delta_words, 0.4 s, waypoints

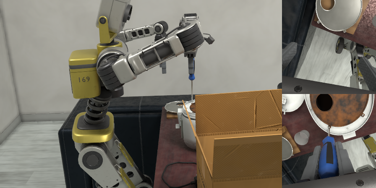R 182 492 1666, 0 100 3, -21 3 -98, 24. L 73 576 2019, 0 100 0, 6 0 -100, 110. Base. Camera 817, -2 33 94, 100 7 0

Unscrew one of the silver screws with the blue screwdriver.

R right 4 down 4 ccw 50 tipright 1 close 24 L right 0
